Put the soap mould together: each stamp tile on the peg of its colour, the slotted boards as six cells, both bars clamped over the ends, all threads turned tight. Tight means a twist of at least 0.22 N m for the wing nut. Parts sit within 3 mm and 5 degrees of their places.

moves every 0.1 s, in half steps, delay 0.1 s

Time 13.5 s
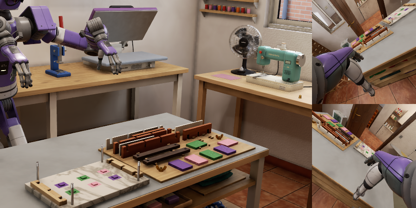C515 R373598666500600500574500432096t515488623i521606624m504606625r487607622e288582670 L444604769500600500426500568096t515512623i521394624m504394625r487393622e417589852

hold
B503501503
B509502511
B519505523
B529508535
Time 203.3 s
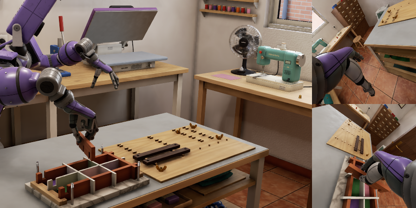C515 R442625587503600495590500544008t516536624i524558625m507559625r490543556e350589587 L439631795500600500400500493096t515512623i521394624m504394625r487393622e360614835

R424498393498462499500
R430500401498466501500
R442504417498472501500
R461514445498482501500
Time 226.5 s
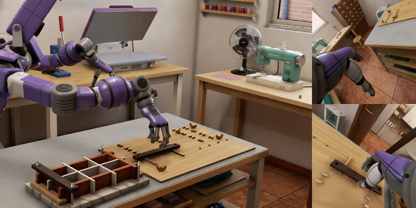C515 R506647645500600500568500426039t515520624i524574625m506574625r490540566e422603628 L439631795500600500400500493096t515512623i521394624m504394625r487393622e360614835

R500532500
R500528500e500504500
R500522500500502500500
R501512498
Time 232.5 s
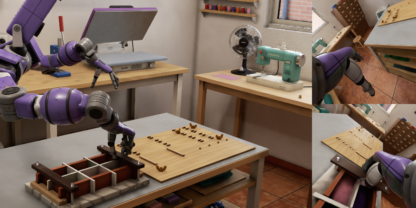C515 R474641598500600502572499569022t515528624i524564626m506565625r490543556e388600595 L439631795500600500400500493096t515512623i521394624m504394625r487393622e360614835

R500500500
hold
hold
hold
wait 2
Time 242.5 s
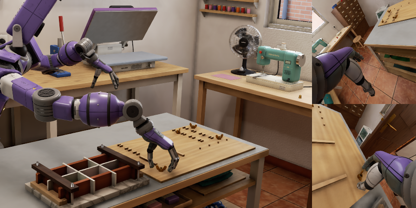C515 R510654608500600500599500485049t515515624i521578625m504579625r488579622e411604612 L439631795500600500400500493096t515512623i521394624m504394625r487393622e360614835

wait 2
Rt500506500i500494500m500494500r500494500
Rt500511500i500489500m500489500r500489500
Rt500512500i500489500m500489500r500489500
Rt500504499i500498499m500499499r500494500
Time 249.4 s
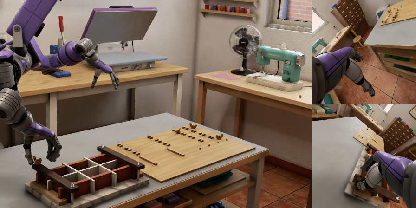C515 R414636572501600500575499566046t515516624i521577626m504577625r488578622e335595589 L439631795500600500400500492096t515512623i521394624m504394625r487393622e361614835

hold
R496502515
R491502533498500501500
R494502536
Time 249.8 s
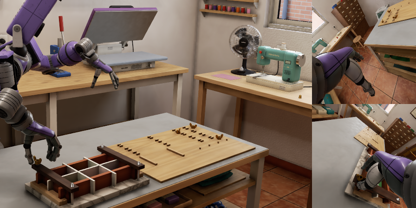C515 R414636574500600500575500566046t515516624i521577626m504577625r488578622e334595589 L439631795500600500400500493096t515512623i521394624m504394625r487393622e361614835

R505500533
R516500525502500501500
R526500520
R530500513t502504500
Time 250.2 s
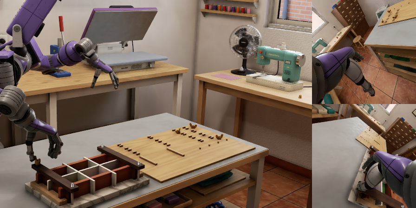C515 R414636580500600499575501566049t514513624i521577626m504577625r488578622e331595590 L439631795500600500400500493096t515512623i521394624m504394625r487393622e361614835

R531500502t501506500
R530500490
R526502480t499507500
R518502474
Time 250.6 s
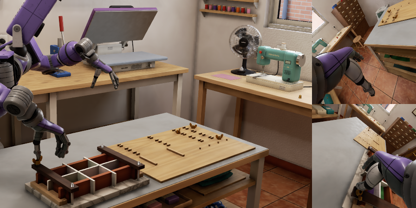C515 R420636581499600500575501566048t518514625i521577626m504577625r488578622e337594589 L439631795500600500400500493096t515512623i521394624m504394625r487393622e361614835

R509500469t496504499
R497500466t495501499
R486502469t494498500
R478502475t495495500
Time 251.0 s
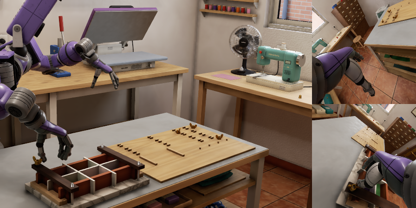C515 R422636576500600500575500566039t518523624i521577626m504577625r488578622e341594588 L439631795500600500400500492096t515512623i521394624m504394625r487393622e361614835

R471502484t496493501
R468502495t498492500
R467502507t500492501e467510507
R474500518t502494500
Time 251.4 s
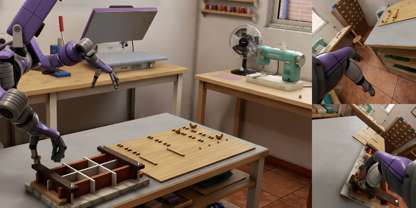C515 R417637572500600500575500566043t511519624i521577626m504577625r488578622e337594588 L439631795500600500400500493096t515512623i521394624m504394625r487393622e361614835

R481500524t504496501
R491500531t505498500
R501500532t506500500
R513500529t505502500
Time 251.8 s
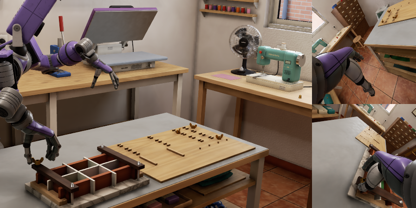C515 R413637576500600499575501566050t512512624i521577626m504577625r488578622e332595590 L439631795500600500400500493096t515512623i521394624m504394625r487393622e360614835

R520500524t504504500
R527500516t503506500
R531500507t503507500
R531500494t501508500
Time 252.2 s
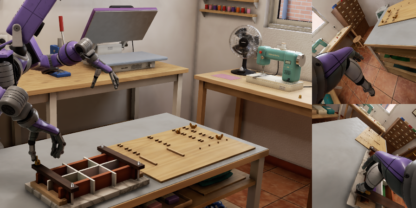C515 R416637581500600500575501566052t516510624i521577626m504577625r488578622e333595590 L439631795500600500400500493096t515512623i521394624m504394625r487393622e360614835

R529500485t500509500
R521500477t498508500
R514500471t496507499
R501500467t494503499
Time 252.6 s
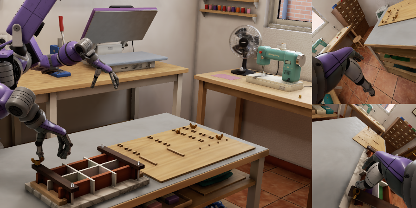C515 R422637579499600500575500566044t520518625i521577626m504577625r488578622e339594588 L439631795500600500400500493096t515512623i521394624m504394625r487393622e360614835

R491500466t493500499
R481502472t494497500
R474502480t495494501
R469502491t497492501
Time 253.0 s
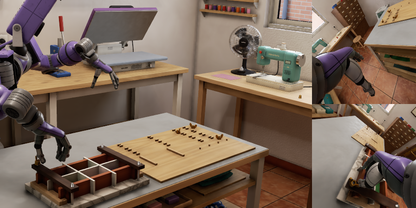C515 R421637573500600500575500566038t515524623i521577626m504577625r488578622e340594588 L439631795500600500400500492096t515512623i521394624m504394625r487393622e360614835

R466502501t499491501
R471502513t501492501
R478500521t502493501e473510507
R488500528t504496500
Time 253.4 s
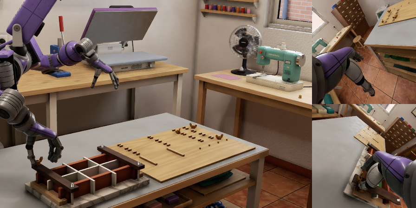C515 R415637573500600499575500566045t510517624i521577626m504577625r488578622e335594589 L439631795500600500400500493096t515512623i521394624m504394625r487393622e360614835

R495500532t505497500
R508500531t506500500
R515500527t506503500
R524500519t505505500
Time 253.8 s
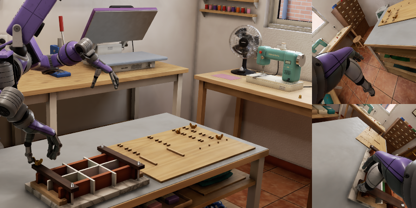C515 R413637579500600499575501566052t513510624i521577626m504577625r488578622e331595590 L439631795500600500400500493096t515512623i521394624m504394625r487393622e360614835

R530500511t504507500
R531500500t502508500
R530500490t500509500
R524500480t498509499
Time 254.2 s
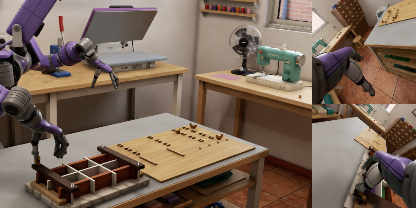C515 R419637581499600500575501566051t519511625i521577626m504577625r488578622e335595589 L439631795500600500400500493096t515512623i521394624m504394625r487393622e360614835

R520500472
R509500469t495505499
R497500468t494502500
R485500471t493498500
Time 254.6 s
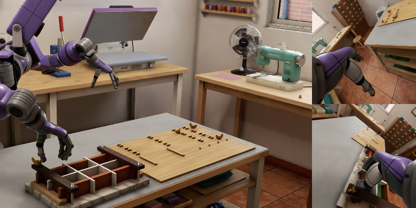C515 R422637577500600500575500566041t520522624i521577626m504577625r488578622e340594588 L439631795500600500400500492096t515512623i521394624m504394625r487393622e360614835

R476502475t494496500
R469502483t496493501
R468502495t498492501
R469500508t500492501
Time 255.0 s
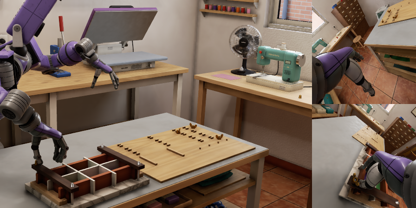C515 R419637572500600500575500566039t512523623i521577626m504577625r488578622e339594588 L439631795500600500400500493096t515512623i521394624m504394625r487393622e360614835

R472500517t502493501
R480500526t503495500
R491500531t504497500e477510506
R503500532t505499500e491508504
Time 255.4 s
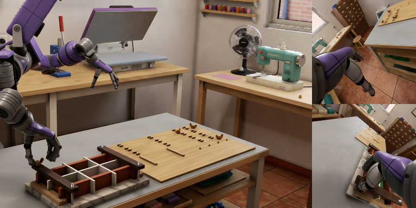C515 R413637575500600499575501566048t510514624i521577626m504577625r488578622e333594590 L439631795500600500400500493096t515512623i521394624m504394625r487393622e360614835

R513500529t506501500
R521500522t506503500
R529498516t505505500
R532500505t503507500
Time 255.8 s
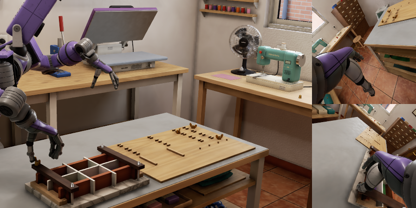C515 R415637581500600499575501566052t515510624i521577626m504577625r488578622e332595590 L439631795500600500400500493096t515512623i521394624m504394625r487393622e360614835

R531500494t501509500
R528500483t499509500
R521500477t497509500
R513500470
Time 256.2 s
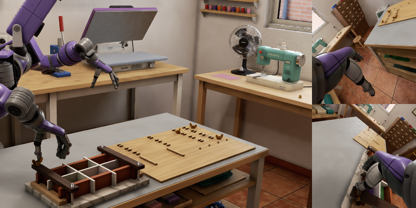C515 R421637580499600500575501566048t520515625i521577626m504577625r488578622e338595588 L439631795500600500400500493096t515512623i521394624m504394625r487393622e360614835

R501502467t494504500
R490502468t494500500
R481502472t494497500
R472502480t495494500
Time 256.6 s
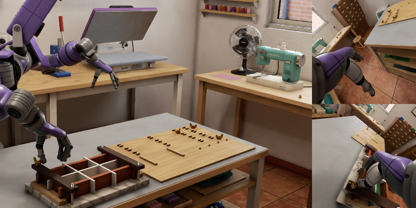C515 R422637575500600500575500566038t517524624i521577626m504577625r488578622e341594588 L439631795500600500400500492096t515512623i521394624m504394625r487393622e360614835

R467502491t496492500
R468500503t498491500
R471500513t501492500
R478500521t503494500
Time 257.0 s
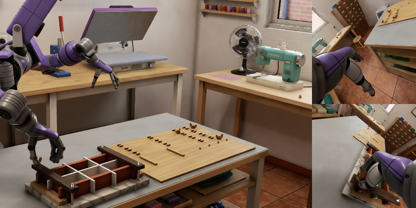C515 R416637573500600500575500566043t511519624i521577626m504577625r488578622e336594589 L439631795500600500400500493096t515512623i521394624m504394625r487393622e360614835

R486500527t504496500
R498500531t505497501
R509498527t506499501e493506502
R510482517t506502501e504506499
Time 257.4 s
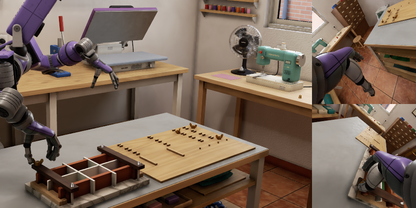C515 R413637577500600499575501566050t511512624i521577626m504577625r488578622e331594590 L439631795500600500400500493096t515512623i521394624m504394625r487393622e360614835

R504466507t506505500
R501470502t505508500
Rt503509500
Rt499503500
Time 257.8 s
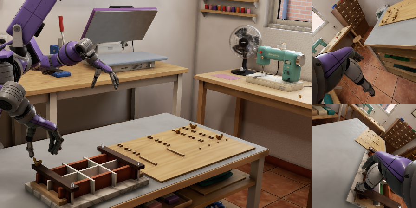C515 R414633580500600500575500566049t517514624i521577626m504577625r488578622e332595590 L439631795500600500400500493096t515512623i521394624m504394625r487393622e361614835

Rt497501500
Rt497499500
R499492502
R500484500
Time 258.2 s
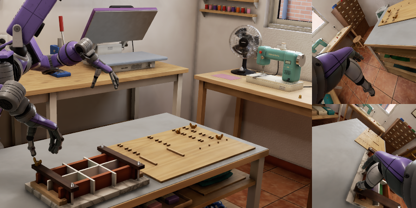C515 R414632580500600500575500566045t515517625i521577626m504577625r488578622e332595590 L439631795500600500400500493096t515512623i521394624m504394625r487393622e360614835

R500482500
R500484500
R500490500
R500496500
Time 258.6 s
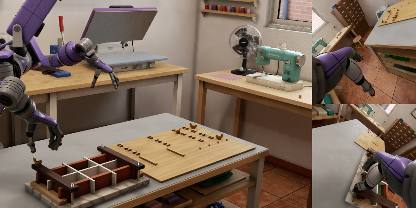C515 R414629580500600500575500566046t515516625i521577626m504577625r488578622e333594590 L439631795500600500400500493096t515512623i521394624m504394625r487393622e360614835

hold
hold
B502501500
B507505501
B514511501
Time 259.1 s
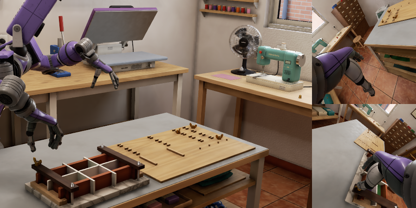C515 R414629580500600500575500566046t515516625i521577626m504577625r488578622e333594590 L439631795500600500400500493096t515512623i521394624m504394625r487393622e361614835

B522518502
B529523502
B535528503
B540531503
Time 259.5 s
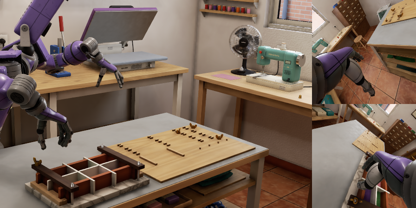C515 R423629587500600500575500566046t515516625i521577626m504577625r488578622e341594597 L446631803500600500400500492096t515512623i521394624m504394625r487393622e368614843

B545535504
B548537504
B548537504
B549538504
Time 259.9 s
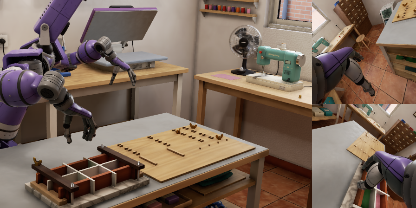C515 R441629604500600500574500567046t515516625i521577626m504577625r488578622e359594612 L462631819500600500400500491096t515512623i521394624m504394625r487393622e383614858

B547537504
B544535504
B540532504
B535528503
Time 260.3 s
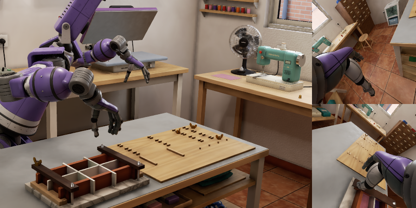C515 R461629622500600500573501568046t515516625i521577626m504577625r488578622e379594629 L480631838500600500401500490096t515512623i521394624m504394625r487393622e400614875

B529523503
B523518502
B515512501
B508506500
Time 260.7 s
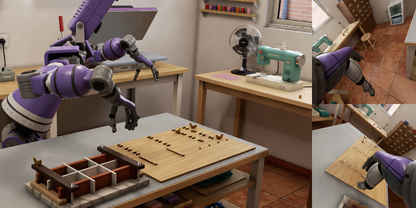C515 R473629634500600499573501569046t515516625i521577626m504577625r488578622e391594640 L491631850500600500401500489096t515512623i521394624m504394625r487393622e410614887

hold
hold
hold
hold
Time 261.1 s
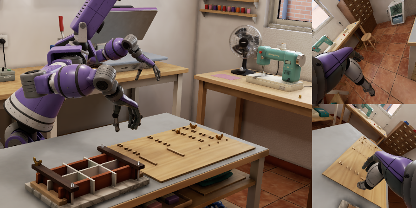C515 R475629635500600500573500569046t515516625i521577626m504577625r488578622e393594642 L492631851500600500401500489096t515512623i521394624m504394625r487393622e412614889

hold
hold
hold
R516502509500502500500t500499500i500501500m500502500r500501500
